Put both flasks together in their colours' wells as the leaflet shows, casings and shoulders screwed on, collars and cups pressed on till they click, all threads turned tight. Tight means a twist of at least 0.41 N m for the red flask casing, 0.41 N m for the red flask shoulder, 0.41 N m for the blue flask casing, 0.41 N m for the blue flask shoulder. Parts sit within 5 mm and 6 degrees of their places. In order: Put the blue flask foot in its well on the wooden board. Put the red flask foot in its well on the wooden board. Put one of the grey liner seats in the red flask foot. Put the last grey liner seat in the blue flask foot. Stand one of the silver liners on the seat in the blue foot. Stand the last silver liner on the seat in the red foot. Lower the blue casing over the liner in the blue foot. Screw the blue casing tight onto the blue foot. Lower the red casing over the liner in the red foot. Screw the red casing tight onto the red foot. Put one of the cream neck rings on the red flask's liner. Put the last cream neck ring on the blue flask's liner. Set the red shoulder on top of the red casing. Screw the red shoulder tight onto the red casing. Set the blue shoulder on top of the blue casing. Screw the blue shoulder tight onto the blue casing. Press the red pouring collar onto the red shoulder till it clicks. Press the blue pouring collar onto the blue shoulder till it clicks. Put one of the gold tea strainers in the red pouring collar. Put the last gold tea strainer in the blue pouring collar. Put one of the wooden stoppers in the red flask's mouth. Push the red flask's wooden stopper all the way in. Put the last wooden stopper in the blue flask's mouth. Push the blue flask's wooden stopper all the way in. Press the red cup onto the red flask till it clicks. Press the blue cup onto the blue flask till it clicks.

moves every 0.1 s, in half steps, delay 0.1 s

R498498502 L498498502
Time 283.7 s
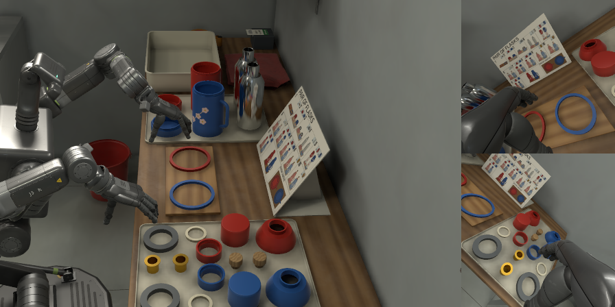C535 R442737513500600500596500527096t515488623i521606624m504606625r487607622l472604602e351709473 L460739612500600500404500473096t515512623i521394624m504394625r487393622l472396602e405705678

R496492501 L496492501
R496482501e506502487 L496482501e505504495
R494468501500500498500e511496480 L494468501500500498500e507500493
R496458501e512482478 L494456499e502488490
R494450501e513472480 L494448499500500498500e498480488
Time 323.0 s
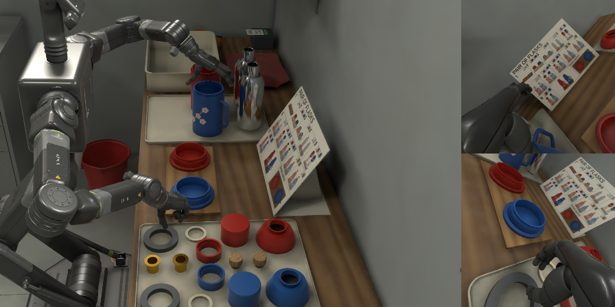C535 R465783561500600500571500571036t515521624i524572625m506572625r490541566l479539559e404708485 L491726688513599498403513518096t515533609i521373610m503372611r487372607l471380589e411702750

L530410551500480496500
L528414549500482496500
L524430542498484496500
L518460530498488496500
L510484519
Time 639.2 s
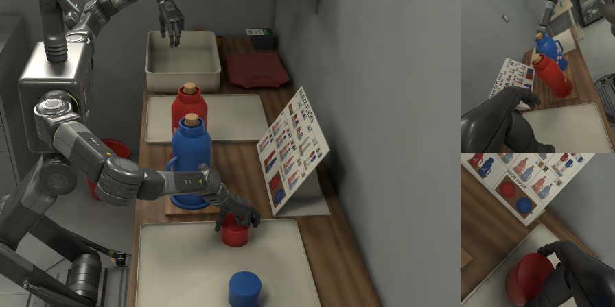C535 R514783559500600500597500525096t515488623i524605624m507606625r490540566l478539559e440700502 L450704728500600500450500587076t515499624i524408625m507407625r490460565l479461560e375695758

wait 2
Rt500508502i500497501m500497500
Rt500514502i500492501m500492500
Rt500516501i500488501m500488500
Rt500512500i500489500m500488500
Rt500499500i500502500m500499500
Rt500513501i499496501m500495500r500500499l501500499
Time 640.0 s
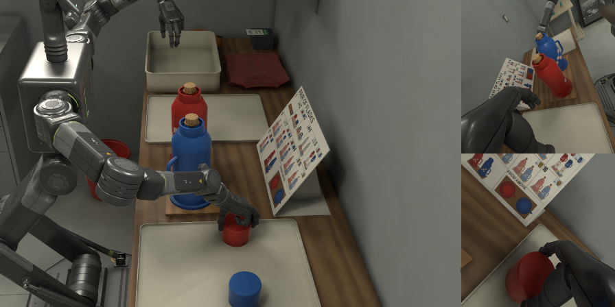C535 R514783559500600500597500525083t515499624i524597625m507597625r490540566l478539559e440700502 L450704728500600500450500587076t515499624i524408625m507407625r490460565l479461560e375695758

Rt501528500i499488502m499488500r500500497l501500497
Rt502540498i499480502m499482499
Rr500500497l501500497
Rt502538496i499479501m500480498r500500497l501500498
Rl501500498
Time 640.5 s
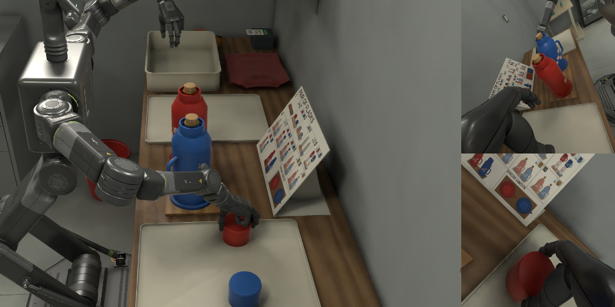C535 R514783559500600500597500525081t515501625i524597626m506597625r490540563l479539556e440700502 L450704728500600500450500587076t515499624i524408625m507407625r490460565l479461560e375695758

Ri498479501r500500497l500500498
hold
Ri498480501r500501497l500500498
R500494500
R500472502
R497444506r500501498l500501499
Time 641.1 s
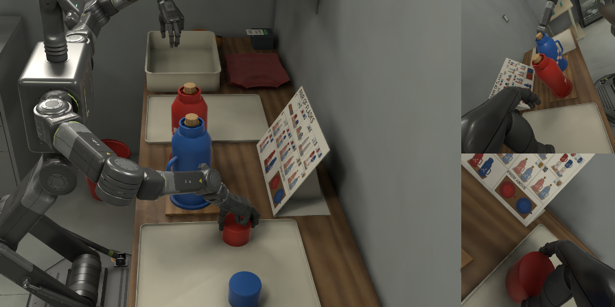C535 R514783559500600500597500525081t515501625i524597626m506596625r490541558l479539553e440700502 L450704727500600500450500587076t515499624i524408625m507407625r490460565l479461560e375695758

R492418519500498502500
R485404531e496458498
R482398541500498502500r499501499l500501499e500454502
R482398545500498502500e501458506
R482398547e505458510
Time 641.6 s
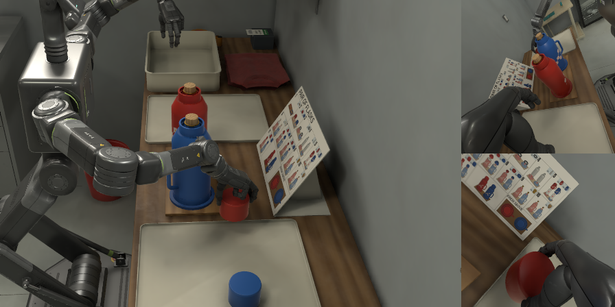C535 R511757568499600500596501527081t515501625i524597626m506596625r490542556l478541551e439689502 L450704728500600500450500587076t515499624i524408625m507407625r490460565l479461560e375695758

R482402545500498502500e507460513
R482398547500496502500e509456517
R482400545e510456521
R480400544500498502500e510452525
R482396547500498502500
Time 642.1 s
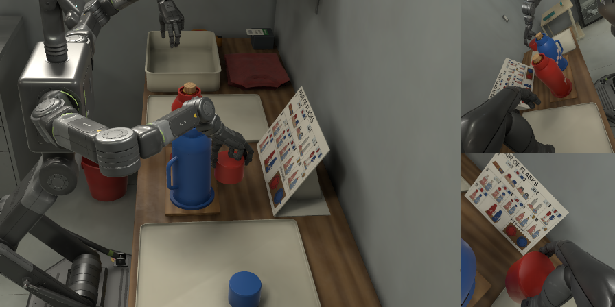C535 R506734578498600499596502528081t515501625i524597626m506596625r490542556l478541551e440681505 L450705728500600500450500586076t515499624i524408625m507407625r490460565l479461560e375695758

R482396547500496502500
R482400547
R482402545500498502500
R482404549500498502500e508444543
R475418562500496502500
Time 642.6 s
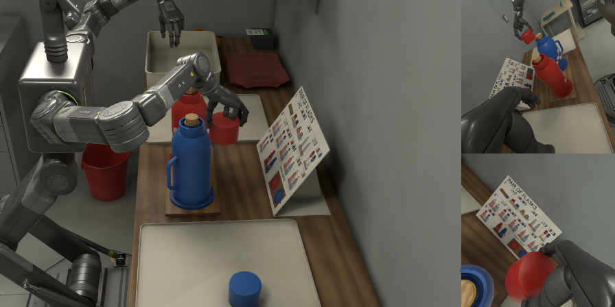C535 R501706592497600499595504531081t515501625i524597626m506596625r490542556l478541551e443665515 L450704728500600500450500587076t515499624i524408625m507407625r490460565l479461560e376695758

R469436578498496502500
R464462591498496504500
R461482599500494504500e524464574
R461494601500494504500e522468576
R461496599500496502500e519470582
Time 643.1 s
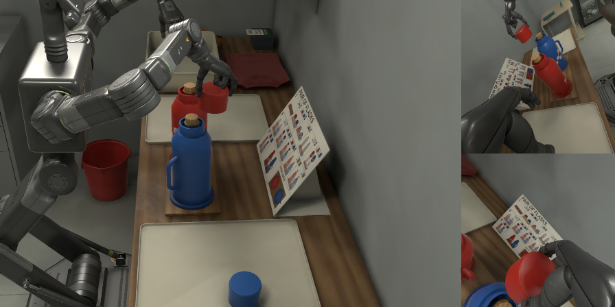C535 R492696617494600497593507535081t515501625i524597626m506596625r490542556l478541551e449654533 L450705728500600500450500587076t515499624i524408625m507407625r490460565l479461560e376695758

R459496599500496502500e519476586
R457496603500494502500e514480590
R459496603500494504500e510482593
R459496601500494504500e506484597
R462496597e502488595
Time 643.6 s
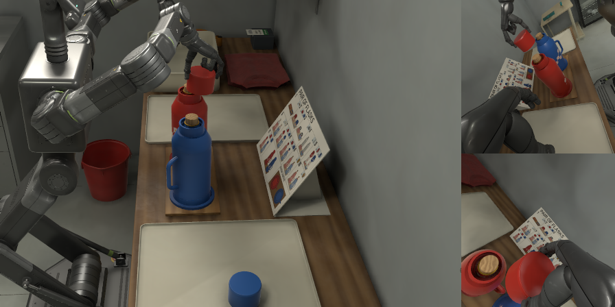C535 R481696644491599495591510539081t515501625i524597626m506596625r490542556l478541551e452649557 L450704728500600500450500586076t515499624i524408625m507407625r490460565l479461560e376695758

R464500589500496502500e498494588
R472512566e498500566
R485522537
R495516510502498500500
R498506500t501538496m501481499r500501499l500501500
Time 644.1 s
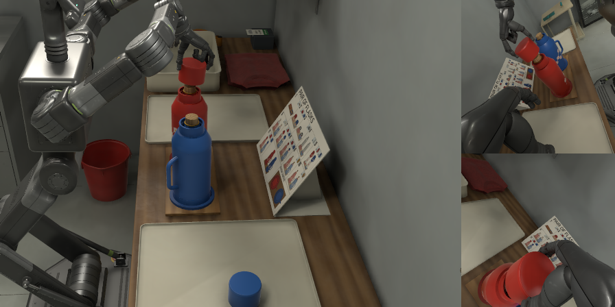C535 R476699659490599495591511541081t515501625i524597626m506596625r490542556l478541551e452649570 L450705728500600500450500586076t515499624i524408625m507407625r490460565l479461560e376695758

hold
hold
hold
hold
hold
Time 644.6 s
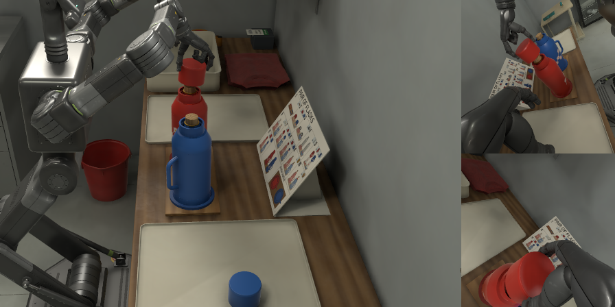C535 R476699659490599495590511542081t514501624i524596626m507597625r490543556l478542551e452649571 L450704728500600500450500587076t515499624i524408625m507407625r490460565l479461560e376695758

hold
hold
R498512496t504548492i497475500m500476497
R498528496t504551491i497474500m500474497
R498538496t505551491i497473500
R499534494498500502500
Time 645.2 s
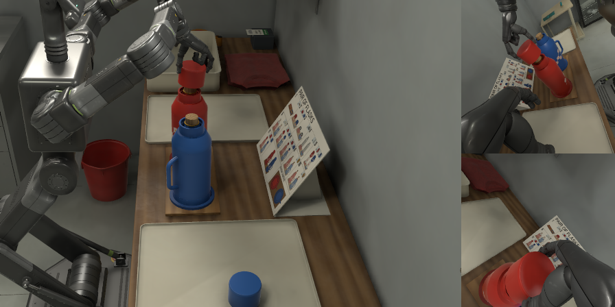C535 R475703659490599495590511542080t514501625i524596625m506597625r490543556l478542551e454651570 L450704728500600500450500587076t515499624i524408625m507407625r490460565l479461560e376695758

R499524494
R496514496500500500500
R494506496
R492502495
R492502495
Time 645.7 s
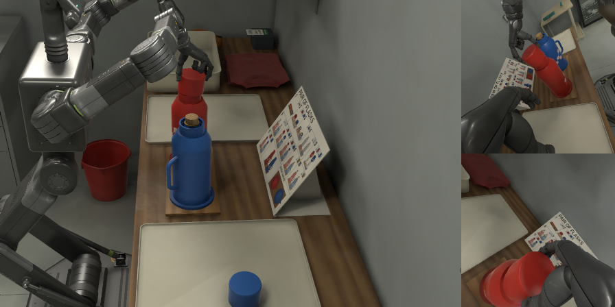C535 R475708658490599495590512542080t515501625i524596625m506597625r490543556l478542551e455652570 L450704728500600500450500587076t515499624i524408625m507407625r490460565l479461560e376695758

R494502496
R495502494502500496500
R493500493505500490500
R492500495505500488500e490486495
R494500496505500490500e490486499
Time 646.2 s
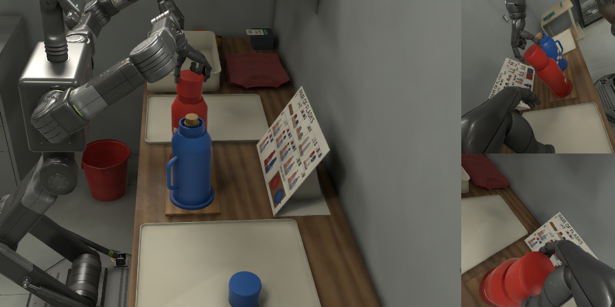C535 R473709657494600497591507542080t515501625i524596625m506597625r490543556l478542551e454651568 L450704728500600500450500587076t515499624i524408625m507407625r490460565l479461560e376695758

R496502496503500492500
R500502498503500494500
R500506498502500496500
R500510498
R500512496
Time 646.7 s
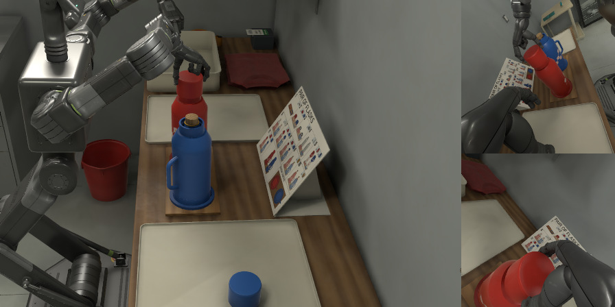C535 R473710657500600499591500542080t515501625i524596625m506597625r490543556l478542551e453650568 L450704728500600500450500587076t515499624i524408625m507407625r490460565l479461560e376695758

R500512498
R498512498
R498512498
R500512498
R500512498
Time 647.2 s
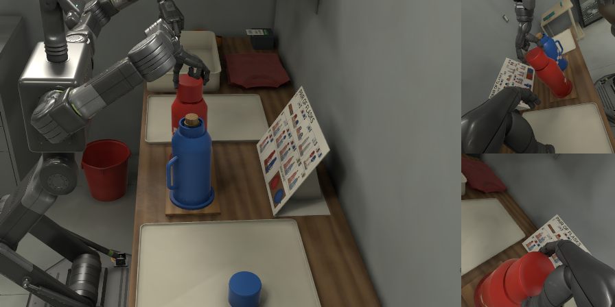C535 R473714657500600499591501542080t515501625i524596625m506597625r490543556l478542551e454651568 L450704728500600500450500587076t515499624i524408625m507407625r490460565l479461560e376695758

R498512498
R500512498
R500516496
R500520496
R500526496
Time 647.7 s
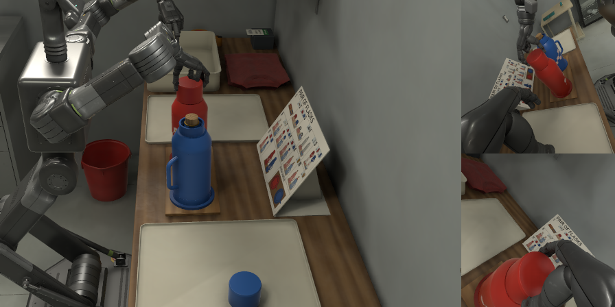C535 R473716657501600500591500542080t515501625i524596625m506596625r490543556l478542551e455652568 L449704727500600500450500587076t515499624i524408625m507407625r490460565l479461560e376695758

R500530496
hold
R502530496
R502528496
hold
R502526496
R502518496
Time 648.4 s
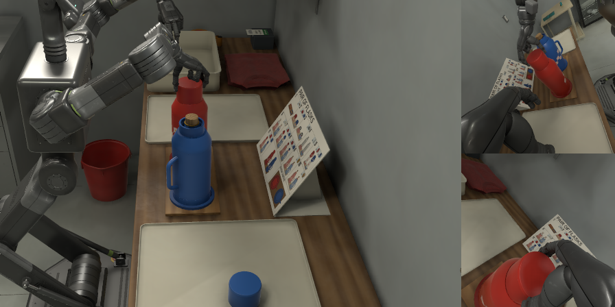C535 R473716657501600500591499542080t514500624i523596625m506596625r490543556l478542551e455653568 L449704728500600500450500587076t515499624i524408625m507407625r490460565l479461560e376695758

R500508496
R500500496
R500492496500502502500
R502492498500508500500
R502492498500514500500e490486517
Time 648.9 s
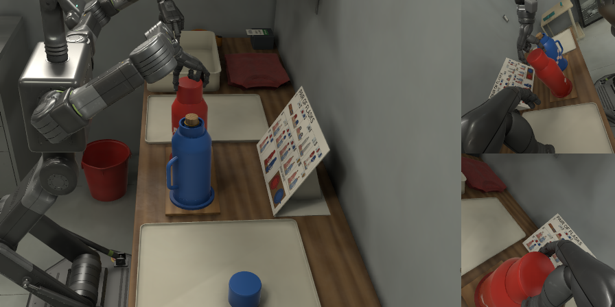C535 R473716657500600499591500541080t514501625i523596625m506596625r490543556l478542551e455652568 L450705728500600500450500586076t515499624i524408625m507407625r490460565l479461560e376695758

R502492500500518500500
R500492500500516500500
R500492500500510500500
hold
hold
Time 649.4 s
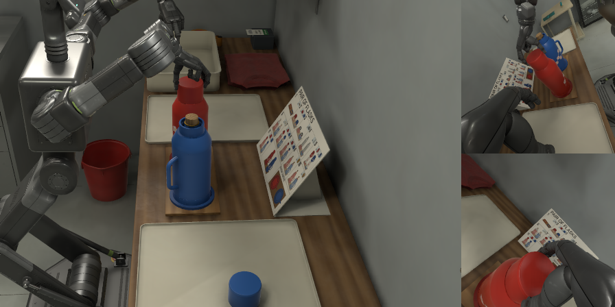C535 R474715658500600499595500530080t515501625i523596625m506596625r490543556l478542551e453650572 L450704728500600500450500587076t515499624i524408625m507407625r490460565l479461560e376695758

hold
R498496498t501527499i499487501m500487499
Rt499500500i500499500m500499500
Rt500499500i500501500m500501500
Rt500499500i500502500m500502500
Rt500500501i500502500m500502500
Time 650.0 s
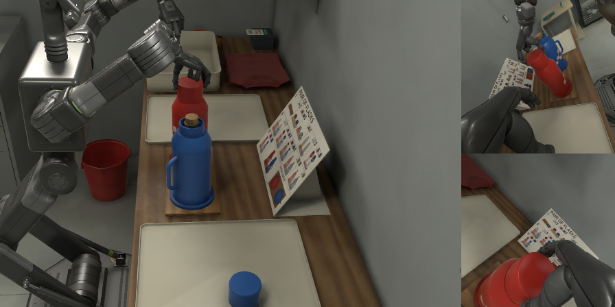C535 R473715658500600499595500530086t515497624i524598625m506598625r490543556l478542551e453650572 L450704728500600500450500587076t515499624i524408625m507407625r490460565l479461560e376695758

R500496496t500499500i500503500m500503500
R501472494t501492499i500507499m500508500r500499504l501498502
R503448486t501489497r500499503l500499503
R512448455t500492498r500498507l501498505
R521462417t500498499r500499504e495492421
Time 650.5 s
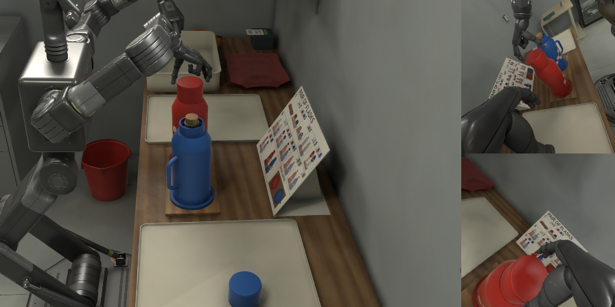C535 R475707655500600499595500530096t515487622i524606624m506606625r490541560l478540554e452648567 L450705728500600500450500587076t515499624i524408625m507407625r490460565l479461560e376695758

R529480394500498500500e495500399
R532494386500496502500t500501501r500500502l500500502e493512393
R532502386r500500502e491520393
R532504388500498500500r500500502l500500502e485526396
R531502390500498500500r500500502e479528398
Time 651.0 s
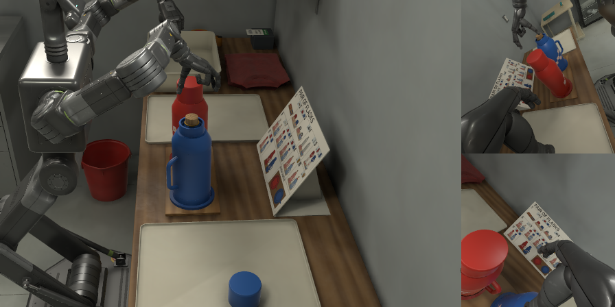C535 R483705626500600500595500532096t515488623i524606624m506606625r490541564l478540558e449651539 L450704727500600500450500587076t515499624i524408625m507407625r490460565l479461560e376695758

R530504388500498500500l501500501e474536399
R529508390500496500500l501500501e470540405
R529518390e465544411
R529530392r500499501e465548419
R529540396500498500500e462552425
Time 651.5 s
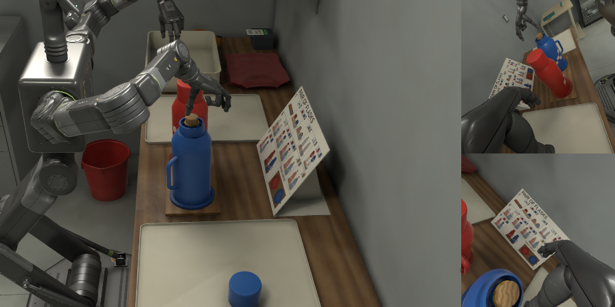C535 R490709598500600500594500534096t515488623i524606624m506606625r490541566l479539559e441662514 L450704728500600500450500587076t515499624i524408625m507407625r490460565l479461560e376695758

R529548400
R528554402498498500500
R528558402498498500500
R526558404500498500500
R526558402500498500500e456548456
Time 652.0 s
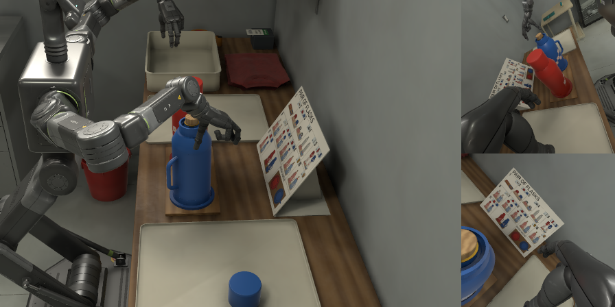C535 R497722575500600499593500536096t515488623i524606624m506606625r490540566l479540559e433674501 L450704728500600500450500586076t515499624i524408625m507407625r490460565l479461560e376695758

R528558402500498500500e455540462
R528556404e459536468
R526556402500498500500
R526556404
R528558402500498498500
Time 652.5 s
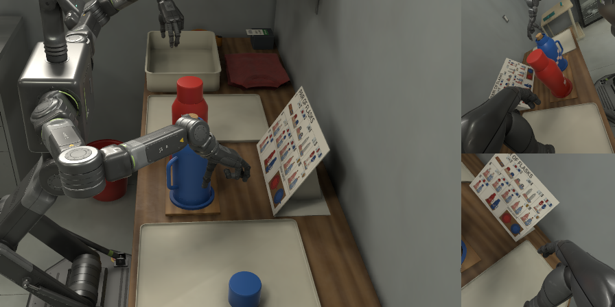C535 R504737550499600500592501538096t515488623i524606624m506606625r490540566l479540559e422686491 L450704727500600500450500587076t515499624i524408625m507407625r490460565l479461560e375695758

R528556406500498498500
R528556404500498500500
R528556404500498500500
R528556404
R526558404498498500500e510512501
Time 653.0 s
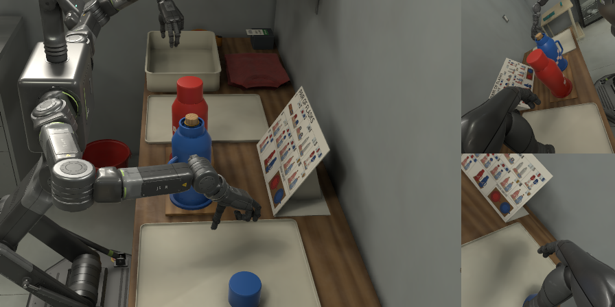C535 R512754522500600500592500540096t515488623i524606624m506606625r490540566l479540559e418694489 L450704727500600500450500587076t515499624i524408625m507407625r490460565l479461560e375695758

R526556406498496500500e517510508
R528556406e525514512
R526552412500498498500e529520513
R519546437
R509540463
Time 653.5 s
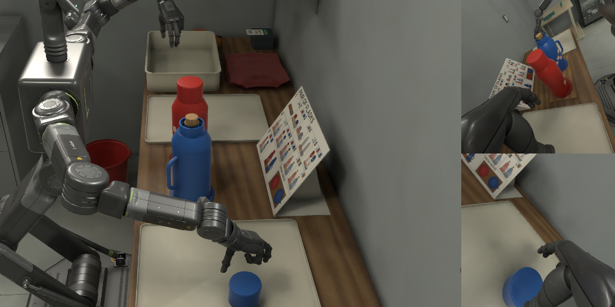C535 R518767501500600501591500541096t515488623i524606624m506606625r490540566l479540559e423697491 L450704727500600500450500587076t515499624i524408625m507407625r490460565l479461560e375695758

R505520484
R500506496
hold
hold
hold
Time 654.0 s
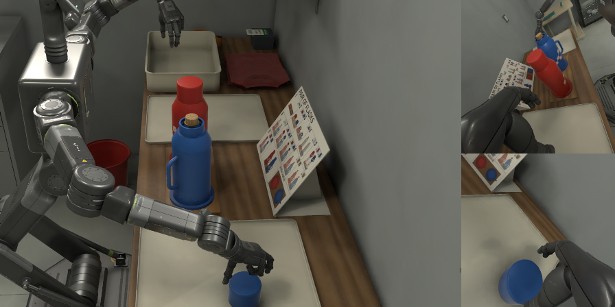C535 R519771498500600500591500542096t515488623i524606624m506606625r490540566l479540559e425699492 L450704727500600500450500587076t515499624i524408625m507407625r490460565l479461560e376695758

hold
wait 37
R502518502
R502534502
R500542502
R500540500
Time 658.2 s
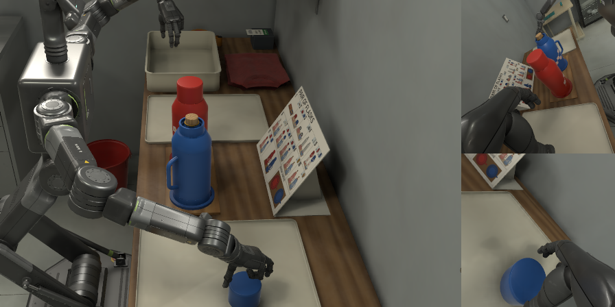C535 R519777498500600500591500542096t515488623i524606624m506606625r490540566l479540559e427702493 L450704727500600500450500587076t515499624i524408625m507407625r490460565l479461560e376695758

R500536500
R500530502
R500516502
hold
hold
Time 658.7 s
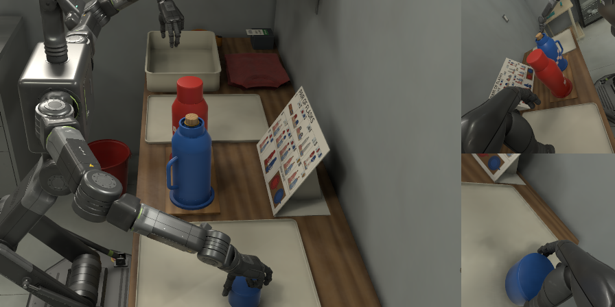C535 R519783498500600500591500542096t515488623i524606624m506606625r490540566l479540559e428705494 L450704727500600500450500587076t515499624i524408625m507407625r490460565l479461560e376695758

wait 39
Rt500509501i500491501m500495500
Rt500515501i500486501m500489500
Rt500515501i500486501m500488500
Rt500506500i500496500m500488500
R500498500t500506501i500496501m500498500
